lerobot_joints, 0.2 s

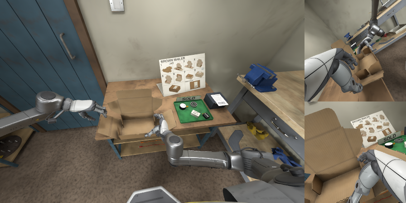R joints 17 40 -70 117 -36 -62 149, 520 -64 65, 48 67 -57, 83 -55 6, 104, tips 7 -24 126, 19 122 128, 6 126 127, -11 126 123. L joints 46 70 -67 91 -36 47 87, 557 219 154, 4 -34 -94, -6 94 -34, 57, tips 12 -10 134, 26 -87 135, 7 -80 135, -11 -44 71. Torso joints 672. Base. Head -9 46. Camera 133 -12 672, 69 -12 -72, -16 -99 0
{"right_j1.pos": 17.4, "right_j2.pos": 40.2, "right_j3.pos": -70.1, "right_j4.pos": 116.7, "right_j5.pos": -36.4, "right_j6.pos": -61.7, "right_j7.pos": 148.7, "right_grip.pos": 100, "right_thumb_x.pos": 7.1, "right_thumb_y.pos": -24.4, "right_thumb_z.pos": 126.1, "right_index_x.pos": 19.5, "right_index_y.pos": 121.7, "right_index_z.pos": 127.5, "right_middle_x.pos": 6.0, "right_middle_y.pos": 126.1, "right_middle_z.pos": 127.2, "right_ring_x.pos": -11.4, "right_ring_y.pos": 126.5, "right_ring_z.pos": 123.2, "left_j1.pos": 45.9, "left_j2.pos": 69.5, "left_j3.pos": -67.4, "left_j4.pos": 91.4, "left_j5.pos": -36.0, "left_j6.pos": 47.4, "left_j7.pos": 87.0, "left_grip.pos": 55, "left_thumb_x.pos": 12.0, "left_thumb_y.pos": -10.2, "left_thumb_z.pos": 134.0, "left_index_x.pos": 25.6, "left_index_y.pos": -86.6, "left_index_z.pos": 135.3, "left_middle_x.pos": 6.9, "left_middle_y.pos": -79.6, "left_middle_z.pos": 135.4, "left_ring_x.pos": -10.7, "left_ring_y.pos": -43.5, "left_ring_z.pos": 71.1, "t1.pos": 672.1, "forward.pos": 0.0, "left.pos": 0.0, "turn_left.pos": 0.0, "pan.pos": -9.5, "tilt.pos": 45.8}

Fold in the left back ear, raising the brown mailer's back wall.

{"right_j1.pos": 17.5, "right_j2.pos": 40.1, "right_j3.pos": -70.0, "right_j4.pos": 117.0, "right_j5.pos": -34.2, "right_j6.pos": -61.7, "right_j7.pos": 148.6, "right_grip.pos": 100, "right_thumb_x.pos": 7.6, "right_thumb_y.pos": -23.2, "right_thumb_z.pos": 126.5, "right_index_x.pos": 13.5, "right_index_y.pos": 109.7, "right_index_z.pos": 130.5, "right_middle_x.pos": 6.2, "right_middle_y.pos": 125.7, "right_middle_z.pos": 126.7, "right_ring_x.pos": -11.3, "right_ring_y.pos": 126.9, "right_ring_z.pos": 123.2, "left_j1.pos": 41.1, "left_j2.pos": 69.3, "left_j3.pos": -64.0, "left_j4.pos": 89.8, "left_j5.pos": -31.5, "left_j6.pos": 48.5, "left_j7.pos": 81.7, "left_grip.pos": 39, "left_thumb_x.pos": 13.9, "left_thumb_y.pos": -21.2, "left_thumb_z.pos": 134.0, "left_index_x.pos": 25.6, "left_index_y.pos": -75.6, "left_index_z.pos": 135.3, "left_middle_x.pos": 6.9, "left_middle_y.pos": -75.6, "left_middle_z.pos": 135.4, "left_ring_x.pos": -10.8, "left_ring_y.pos": -43.8, "left_ring_z.pos": 70.4, "t1.pos": 671.8, "forward.pos": -0.1, "left.pos": 0.1, "turn_left.pos": 0.0, "pan.pos": -9.5, "tilt.pos": 45.8}
